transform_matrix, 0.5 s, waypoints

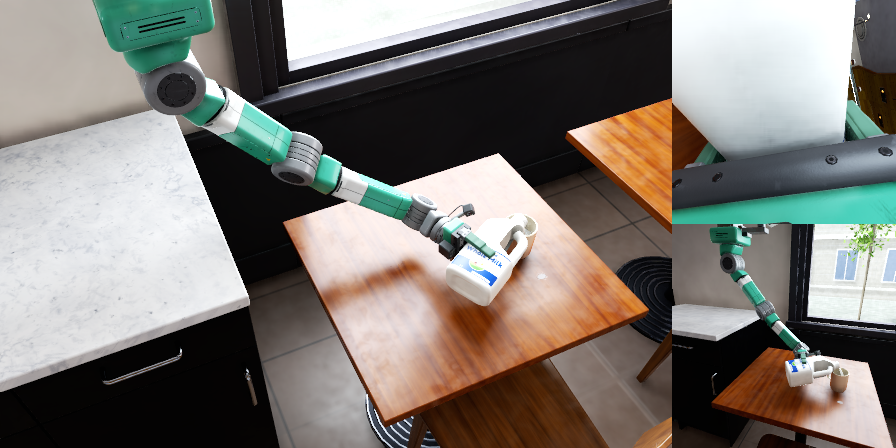R 558 -351 862, 28 -96 -2, -11 -5 99, 91. Base. Camera -102 -1068 1969, 26 64 -72, 92 -40 -3
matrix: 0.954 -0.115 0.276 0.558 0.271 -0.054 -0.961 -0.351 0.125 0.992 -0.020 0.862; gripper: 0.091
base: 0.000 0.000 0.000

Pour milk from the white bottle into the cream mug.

matrix: 0.888 -0.359 0.287 0.567 0.243 -0.164 -0.956 -0.349 0.391 0.919 -0.058 0.855; gripper: 0.080
